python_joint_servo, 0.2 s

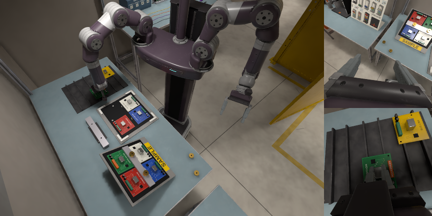R joints 18 58 42 79 93 -37 -1, 322 -413 888, -21 -57 -80, -94 34 0, 21. L joints 92 9 50 115 89 47 3, 213 444 1101, 73 7 -68, 6 -100 -4, 94. Torso joints 890. Base. Camera 787 373 1835, -49 -28 -83, -52 86 1
right.servo_j([0.309, 1.010, 0.735, 1.386, 1.625, -0.650, -0.024])
right.gripper.move(0.021)
left.servo_j([1.611, 0.161, 0.879, 2.013, 1.550, 0.818, 0.061])
left.gripper.move(0.094)
torso.move(0.890)
base.move(0.000, 0.000, 0.000)

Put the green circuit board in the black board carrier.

right.servo_j([0.304, 0.990, 0.736, 1.403, 1.624, -0.651, -0.028])
right.gripper.move(0.012)
base.move(0.000, 0.000, 0.001)
